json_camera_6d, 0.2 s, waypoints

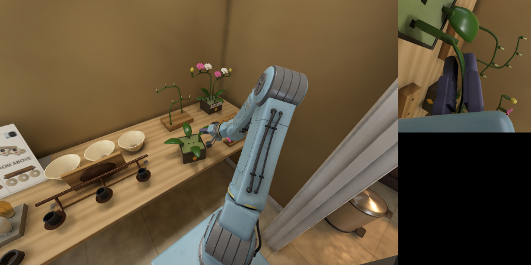R 16 -9 815, -78 2 63, -55 -50 -67, 8. Camera 695, 0 -75 -66
{"arm": {"position": [0.016, -0.009, 0.815], "rotation": [-0.298, 0.866, -0.401, -0.554, -0.499, -0.666], "gripper": 0.008}}

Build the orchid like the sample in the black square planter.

{"arm": {"position": [0.017, -0.007, 0.818], "rotation": [-0.294, 0.890, -0.349, -0.530, -0.455, -0.716], "gripper": 0.000}}
